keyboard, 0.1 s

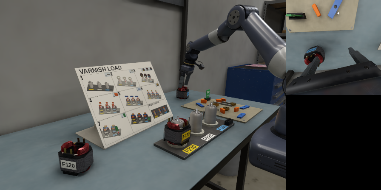R 249 228 1162, -19 98 10, -51 -1 -86, 99. Base. Camera 331, 0 25 97, 100 0 0

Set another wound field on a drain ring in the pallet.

> d5 f1 w22 j1
